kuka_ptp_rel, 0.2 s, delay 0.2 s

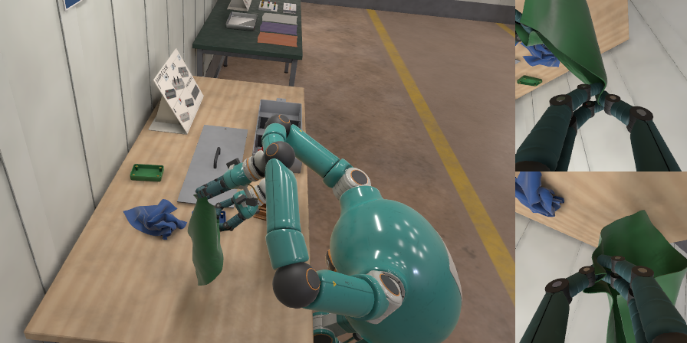R joints 137 61 -78 129 58 -79 -23, 536 -13 193, 78 25 -57, -48 82 -30, 0, tips 0 -5 144, 12 3 146, -12 3 146. L joints 152 64 -68 102 -99 95 129, 555 92 390, 78 -6 -63, 35 86 36, 0, tips 0 2 145, 12 -5 148, -12 3 144. Torso joints 336. Base. Camera 421 941 1087, 0 -81 -58, -99 -6 8

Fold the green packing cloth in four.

R: PTP_REL {A1 1.60, A2 0.95, A3 0.02, A4 -2.63, A5 4.59, A6 0.16, A7 -8.72}
L: PTP_REL {A1 -0.53, A2 0.02, A3 -0.82, A4 -0.55, A5 -0.22, A6 0.23, A7 -5.92}
